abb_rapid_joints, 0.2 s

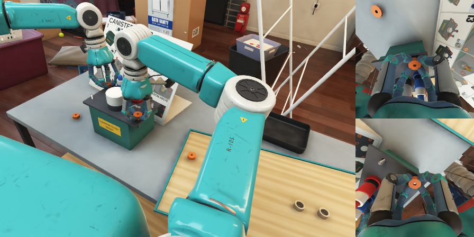R joints 98 27 -66 86 95 -98 -81, 455 -12 139, 0 0 -100, -94 34 0, 20, tips 0 -16 123, 17 0 122, 0 17 122, -17 0 122. L joints 105 47 -89 73 -63 81 68, 558 158 140, -4 -16 -99, 91 39 -10, 20, tips 0 17 122, 17 0 122, 0 -17 122, -16 0 122. Torso joints 315. Base. Camera -12 -280 566, 74 23 -63, 35 -94 6
T_ROB_R: MoveAbsJ [98.4,27.5,-65.5,85.6,95.3,-98.2,-81.2], vmax, fine, tool0;
T_ROB_R: g_MoveTo 20.5;
T_ROB_R: Set_thumb [0.0,-16.5,122.5];
T_ROB_R: Set_index [16.7,0.0,122.0];
T_ROB_R: Set_middle [0.0,17.4,122.0];
T_ROB_R: Set_ring [-17.3,0.0,122.1];
T_ROB_L: MoveAbsJ [105.1,47.5,-88.8,73.1,-63.1,81.1,68.3], vmax, fine, tool0;
T_ROB_L: g_MoveTo 19.9;
T_ROB_L: Set_thumb [0.0,16.6,121.6];
T_ROB_L: Set_index [16.9,0.0,121.7];
T_ROB_L: Set_middle [0.0,-16.7,122.4];
T_ROB_L: Set_ring [-16.5,0.0,122.1];
Set_torso [315.3];
Set_base [0.0,0.0,0.0];

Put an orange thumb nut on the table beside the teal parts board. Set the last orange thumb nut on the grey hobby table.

T_ROB_R: MoveAbsJ [97.7,27.2,-64.3,86.0,94.4,-98.9,-104.8], vmax, fine, tool0;
T_ROB_R: g_MoveTo 5.3;
T_ROB_R: Set_thumb [0.0,-9.5,119.5];
T_ROB_R: Set_index [8.7,-1.0,118.0];
T_ROB_R: Set_middle [0.0,8.4,118.0];
T_ROB_R: Set_ring [-8.3,-1.0,118.1];
T_ROB_L: MoveAbsJ [106.8,47.6,-91.5,73.6,-61.7,80.0,90.3], vmax, fine, tool0;
T_ROB_L: g_MoveTo 4.9;
T_ROB_L: Set_thumb [0.0,12.3,120.5];
T_ROB_L: Set_index [9.9,0.0,118.7];
T_ROB_L: Set_middle [-1.0,-7.7,117.4];
T_ROB_L: Set_ring [-6.5,0.0,117.1];
Set_base [-0.3,0.0,0.0];
